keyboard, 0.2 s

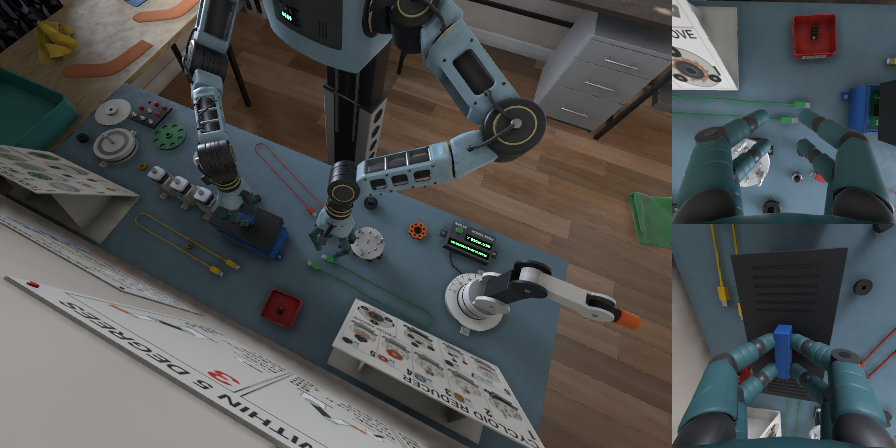R -261 759 358, 0 98 -18, 44 17 88, 9, tips 19 -14 130, 19 12 130, -19 12 130, -19 -13 130. L -16 736 262, -15 95 -28, -90 -1 43, 30, tips 19 23 131, 19 -24 130, -19 -23 131, -19 23 131. Base. Camera 1684, 0 92 40, 100 0 0

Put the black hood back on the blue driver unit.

R> f15 s1 k1 x9
